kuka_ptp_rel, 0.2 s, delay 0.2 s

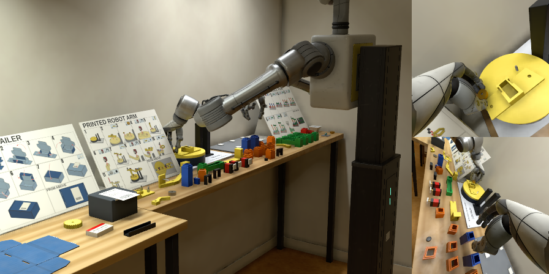R joints 30 51 -37 133 51 -74 20, 527 -156 192, 0 0 -100, 67 75 0, 43, tips 14 21 134, 26 80 135, 7 80 135, -11 43 71. L joints 40 48 -54 98 32 -59 52, 701 244 86, -1 -1 -100, -99 14 1, 24, tips 16 -32 134, 26 -73 135, 7 -72 136, -11 -47 60. Torso joints 802. Base. Camera -759 2057 604, 57 -80 -20, -82 -58 0

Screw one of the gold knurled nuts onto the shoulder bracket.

R: PTP_REL {A1 -0.07, A2 -0.05, A3 -0.07, A4 -0.03, A5 -0.13, A6 0.04, A7 -0.02}
R: GRIP(43.0)
L: PTP_REL {A1 1.68, A2 -7.50, A3 1.97, A4 -5.99, A5 -5.05, A6 -15.58, A7 16.78}
L: GRIP(26.1)
L: SET_thumb({thumb_x -0.2, thumb_y 1.1, thumb_z 0.2})
L: SET_ring({ring_x 0.0, ring_y 0.7, ring_z 4.4})
SET_torso({t1 0.9})
